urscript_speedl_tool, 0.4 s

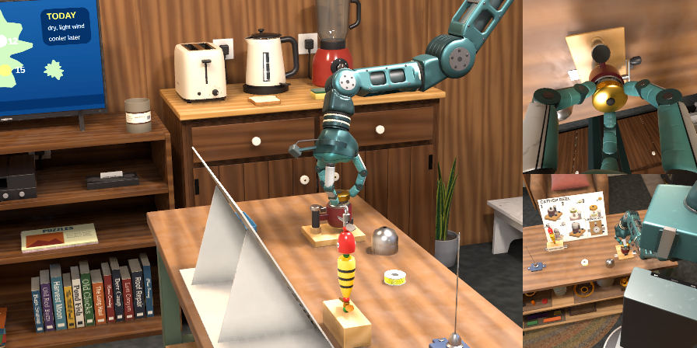R 157 592 1805, 7 98 18, 39 -19 90, 43, tips 0 -30 152, 25 15 152, -26 15 152. Base. Camera 697, -1 29 96, 100 3 0

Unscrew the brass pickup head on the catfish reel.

speedl(in_tool([-0.001, -0.001, 0.000, 0.00, 0.42, -2.07]), a=5)
rq_move(206)
set_thumb([0.000, 0.000, 0.000])
set_index([0.000, 0.000, 0.000])
set_middle([0.000, 0.000, 0.000])
set_base([0.000, 0.000, 0.000])
